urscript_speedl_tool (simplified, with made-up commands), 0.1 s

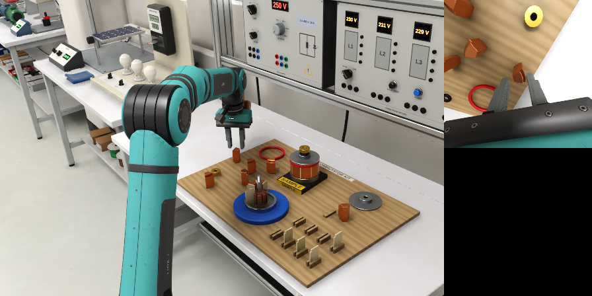R -16 717 1353, 0 100 0, -96 0 29, 32. Camera 796, -4 47 88, 100 9 0

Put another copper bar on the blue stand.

speedl(in_tool([-0.002, 0.000, 0.016, 0.00, 0.00, 0.00]), a=5)
rq_move(182)
